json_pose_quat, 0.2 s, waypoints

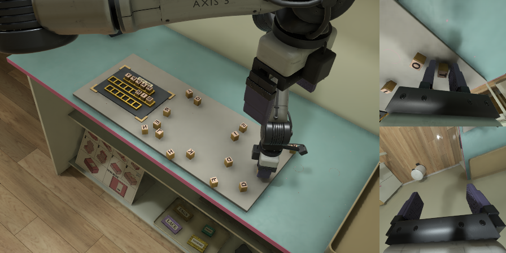R 607 6 688, 0 0 -100, 0 100 0, 94. L 434 351 41, 0 0 -100, 65 -76 0, 31. Base. Camera 825 -394 1082, -47 48 -74, 67 74 6
{"right": {"position": [0.607, 0.006, 0.688], "rotation": [0.000, 0.000, 1.000, 0.000], "gripper": 0.094}, "left": {"position": [0.434, 0.351, 0.041], "rotation": [0.001, 0.938, 0.347, -0.001], "gripper": 0.031}, "base": [0.000, 0.000, 0.000]}

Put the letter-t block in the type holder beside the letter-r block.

{"right": {"position": [0.607, 0.007, 0.689]}, "left": {"gripper": 0.000}}
